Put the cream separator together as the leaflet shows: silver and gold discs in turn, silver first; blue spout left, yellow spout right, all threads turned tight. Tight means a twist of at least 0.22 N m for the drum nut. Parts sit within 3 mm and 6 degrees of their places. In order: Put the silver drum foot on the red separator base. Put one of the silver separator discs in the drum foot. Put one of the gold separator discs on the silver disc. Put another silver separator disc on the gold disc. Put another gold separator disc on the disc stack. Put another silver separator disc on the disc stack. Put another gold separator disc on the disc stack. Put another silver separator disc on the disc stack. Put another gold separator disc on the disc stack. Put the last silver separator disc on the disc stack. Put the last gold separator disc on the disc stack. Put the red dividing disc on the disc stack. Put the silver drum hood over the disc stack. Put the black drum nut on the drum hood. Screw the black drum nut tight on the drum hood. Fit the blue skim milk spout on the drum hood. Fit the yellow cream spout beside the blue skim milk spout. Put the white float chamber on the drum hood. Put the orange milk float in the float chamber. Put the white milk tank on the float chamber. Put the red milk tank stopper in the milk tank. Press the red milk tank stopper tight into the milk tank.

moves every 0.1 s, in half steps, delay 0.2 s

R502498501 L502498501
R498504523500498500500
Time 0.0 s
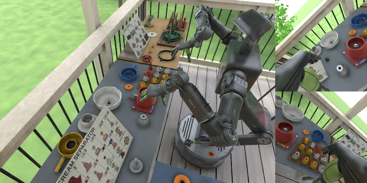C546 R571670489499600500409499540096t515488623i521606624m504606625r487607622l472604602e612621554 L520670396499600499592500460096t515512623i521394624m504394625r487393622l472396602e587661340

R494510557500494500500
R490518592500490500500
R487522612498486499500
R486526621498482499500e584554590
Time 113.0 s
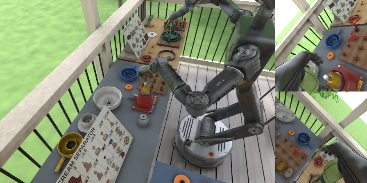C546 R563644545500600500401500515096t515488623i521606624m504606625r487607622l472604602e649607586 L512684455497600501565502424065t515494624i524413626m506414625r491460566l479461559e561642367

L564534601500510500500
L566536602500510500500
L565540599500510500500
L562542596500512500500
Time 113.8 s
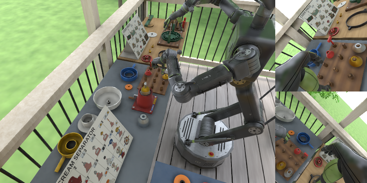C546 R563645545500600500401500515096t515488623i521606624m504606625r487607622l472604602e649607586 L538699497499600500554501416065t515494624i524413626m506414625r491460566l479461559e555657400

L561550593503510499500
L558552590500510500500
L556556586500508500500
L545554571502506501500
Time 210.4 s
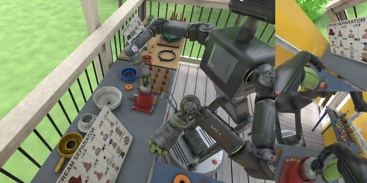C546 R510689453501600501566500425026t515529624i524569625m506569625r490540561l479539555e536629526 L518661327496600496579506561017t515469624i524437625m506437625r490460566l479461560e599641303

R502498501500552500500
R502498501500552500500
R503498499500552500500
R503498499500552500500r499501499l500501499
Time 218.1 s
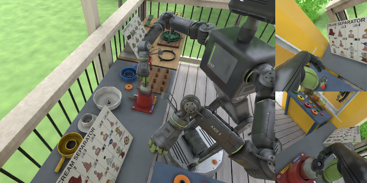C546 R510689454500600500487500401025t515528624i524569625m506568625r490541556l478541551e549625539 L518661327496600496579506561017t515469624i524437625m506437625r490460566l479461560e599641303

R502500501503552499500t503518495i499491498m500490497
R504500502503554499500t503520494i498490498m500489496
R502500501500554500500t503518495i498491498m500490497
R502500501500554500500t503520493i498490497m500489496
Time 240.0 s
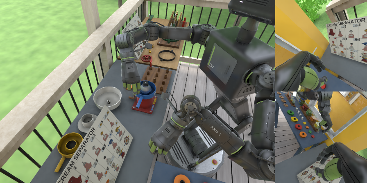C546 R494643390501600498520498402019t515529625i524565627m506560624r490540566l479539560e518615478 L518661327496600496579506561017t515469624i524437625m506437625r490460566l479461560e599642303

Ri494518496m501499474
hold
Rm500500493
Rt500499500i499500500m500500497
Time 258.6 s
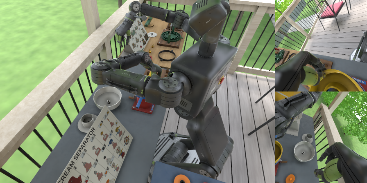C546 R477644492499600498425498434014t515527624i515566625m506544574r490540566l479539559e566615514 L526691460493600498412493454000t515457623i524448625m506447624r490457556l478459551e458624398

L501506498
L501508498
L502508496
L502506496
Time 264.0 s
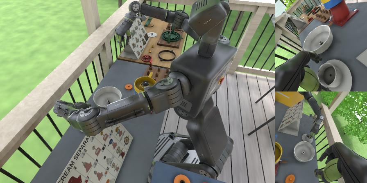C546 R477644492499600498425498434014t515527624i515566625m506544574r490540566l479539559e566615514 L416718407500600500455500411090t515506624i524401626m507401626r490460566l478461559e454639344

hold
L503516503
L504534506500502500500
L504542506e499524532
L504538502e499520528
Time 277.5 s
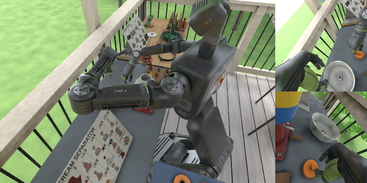C546 R480726494498600499425498434014t515527624i515566625m506544574r490540566l479539559e568656506 L454664445500600500554500416036t515479624i524427625m506428626r490460566l479461560e451613349

R504530500
R503522499
R501512498
hold
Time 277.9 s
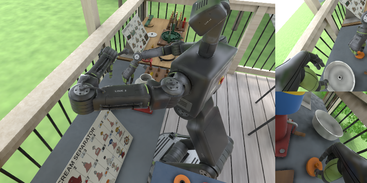C546 R481733494498600498425497434014t515527624i515566625m506544574r490540566l479539559e568660504 L454664445500600500554500416036t515479624i524427625m506428626r490460566l479461560e451613349

hold
hold
R504498502
hold
R503500499
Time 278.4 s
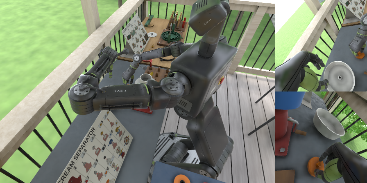C546 R481735494498600498425497434014t515527624i515566625m506544574r490540566l479539559e567661503 L454664445500600500554500416036t515479624i524427625m506428626r490460566l479461560e451613349

R503502499
hold
R503500499
hold
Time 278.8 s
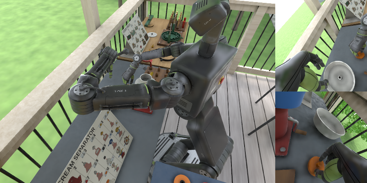C546 R481735494498600498425497434014t515527624i515566625m506544574r490540566l479539559e567661503 L454664445500600500554500416036t515479624i524427625m506428626r490460566l479461560e451613349

hold
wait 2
Rt500506500i500496500
hold
Rt500506500i500496500
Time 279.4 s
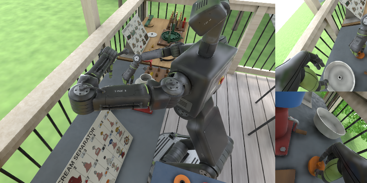C546 R481735494498600498425497434014t515527624i515566625m506544574r490540566l479539559e567661503 L454664445500600500554500416036t515479624i524427625m506428626r490460566l479461560e451613349

Rt499505500i500496500
Rt499504500i500496500
Rt500505500i501495500
Rt500505500i500499500
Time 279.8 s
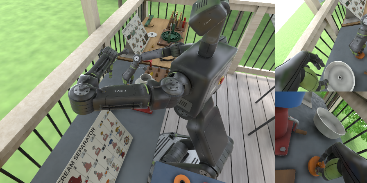C546 R481735494498600498425497434004t515534625i515562625m506544574r490540566l479539559e567661503 L454664445500600500554500416036t515479624i524427625m506428626r490460566l479461560e451613349

Rt501505498i501495498
Rt501510496i501490496m500500497r500500497l500500498
Rt501513495i502485495l501500497
Rm500500497r500500497
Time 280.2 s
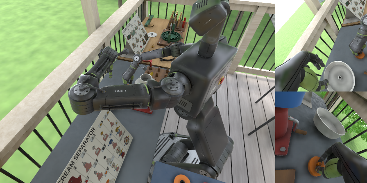C546 R481735494498600498425497434001t515536625i516560625m506544574r490540566l479539559e567661503 L454664445500600500554500416036t515479624i524427625m506428626r490460566l479461560e451613349

Rm500500497r500500497l501501497
Rt502514495m500500497r500500497
Rm500500497r500500497l500500498
Rm500500497r500500497l500500498
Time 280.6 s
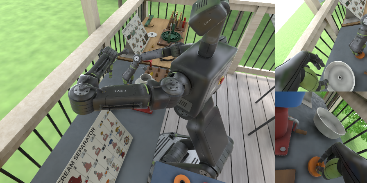C546 R481735494498600498425497434000t515536624i516559625m506544570r490540562l479540556e567661503 L454664445500600500554500416036t515479624i524427625m506428626r490460566l479461560e451613349

R503492499
R503472497m500500497r500501497l500501498
R507444494500502500500
R513414486500504500500m500500497l500501498
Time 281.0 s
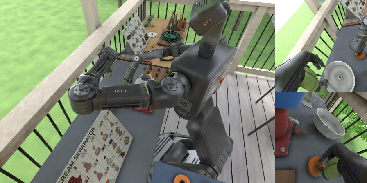C546 R481735494498600498425497434000t515536624i516559625m506544567r490540559l479540553e567661503 L454664445500600500554500416036t515479624i524427625m506428626r490460566l479461560e451613349

R518392480500506500500
R523382473500508500500m500501498r499501499l500501499e535440544
R527382468498508499500e530436540
R527382464498510499500
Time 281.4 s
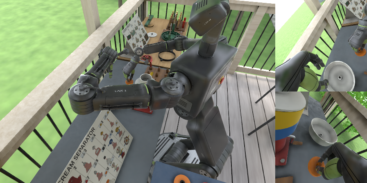C546 R483715491497600499422497437000t515536624i516559625m507544564r491541557l478541551e574654510 L454664445500600500554500416036t515479624i524427625m506428626r490460566l479461560e451613349

R529386460499510497500m500500499r500502499
R532388457499510497500
R536390455498512499500
R539394447500512500500
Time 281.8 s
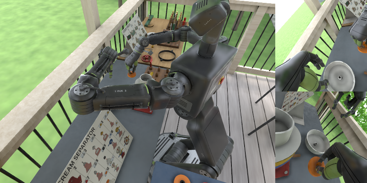C546 R489690483497600499418497443001t515536624i516559625m507545563r490542556l478542551e580641518 L454664445500600500554500416036t515479624i524427625m506428626r490460566l479461560e451613349

R544402441501510498500e509442510
R549418434499510497500
R552436427498510499500
R552470427500508500500
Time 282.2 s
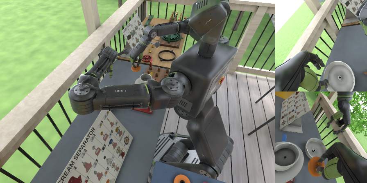C546 R497669471497600499413497450001t515536624i516559625m507545563r490543556l478542551e584629521 L454664445500600500554500416036t515479624i524427625m506428626r490460566l479461560e451613349

R547502433501506498500
R538526445499504497500
R529536460 L502498501
R518524480498502499500
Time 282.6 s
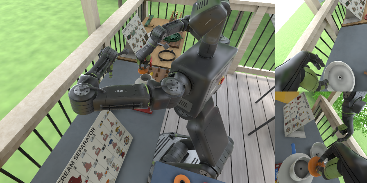C546 R507664456497600499411497455001t515536624i516559625m507545563r490543556l478542551e584624521 L454664445500600500554500416036t515479624i524427625m506428626r490460566l479461560e451613349

hold
R503500499
hold
hold
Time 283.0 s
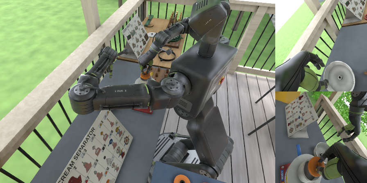C546 R510669452498600498410497456001t515536624i516559625m507545563r490543556l478542551e583627521 L454664445500600500554500416036t515479624i524427625m506428626r490460566l479461560e451613350

hold
R507506503494500504500
R510514507490500507500
R510526507
R505532502
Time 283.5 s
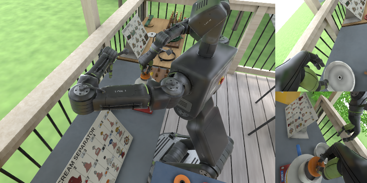C546 R510670452496600496410495456001t515536624i516559625m507545563r490543556l478542551e584628521 L454664445500600500554500416036t515479624i524427625m506428626r490460566l479461560e451613349

R503534499
R501528498
R501518498
hold
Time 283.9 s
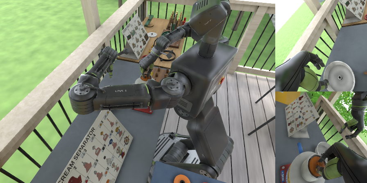C546 R511677453495600494410493456001t515536624i516559625m507545563r490543556l478542551e588633521 L454664445500600500554500416036t515479624i524427625m506428626r490460566l479461560e451613349

hold
hold
R502498501499500502500
R502500501497500501500
R502502501
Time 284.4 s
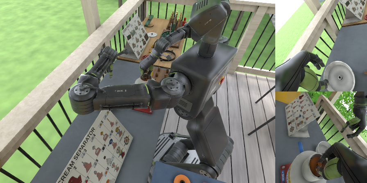C546 R511679453495600494410493456001t515536624i516559625m507545563r490543556l478542551e588635521 L454664445500600500554500416036t515479624i524427625m506428626r490460566l479461560e451613349

R503504499
R503506499
R503506499
R502504501
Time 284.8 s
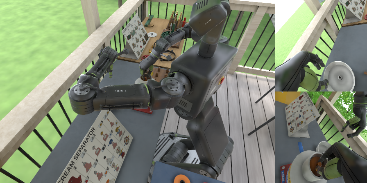C546 R511680453495600493410492456001t515536624i516559625m507545563r490543556l478542551e589636521 L454664445500600500554500416036t515479624i524427625m506428626r490460566l479461560e451613350

R503504499
R503504499
R503504499
R503498499t501512496
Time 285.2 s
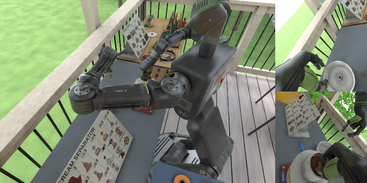C546 R511681453495600493410492456001t515537624i516559625m507545563r490543556l478542551e589636521 L454664445500600500554500416036t515479624i524427625m506428626r490460566l479461560e451613350

hold
hold
hold
hold
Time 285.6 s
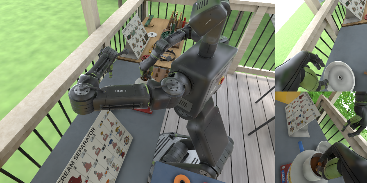C546 R511681453495600493410492456001t515537624i516559625m507545563r490543556l478542551e589636521 L454664445500600500554500416036t515479624i524427625m506428626r490460566l479461560e451613350

hold
R504498500
R506496501t501509497i502490496
Rt500503499i500496499
Rt500499500i500501500
Rt500497500i499504500
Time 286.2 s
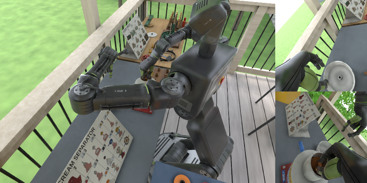C546 R511681453495600493410492456001t515536624i516559625m507545563r490543556l478542551e589636521 L454664445500600500554500416036t515479624i524427625m506428626r490460566l479461560e451613350

Rt500497500
hold
Rt500498500m500500502r500499502l500499501
Rt500498500m500499505r500498504l501498503
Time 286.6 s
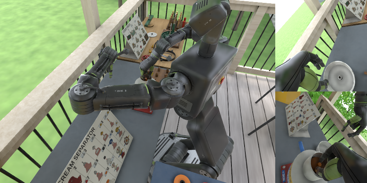C546 R511681453495600493410492456007t515533624i515563625m507545563r490543556l478542551e589636521 L454664445500600500554500416036t515479624i524427625m506428626r490460566l479461560e451613350

Rm500497506l501498506
R503494499m500500505r500499506l501498504
R503484499m500500503l500500502
R503460499m500500502r500500504l500500502
R504442502t501493500i500506500m500500502l500500502 L502504501500498500500
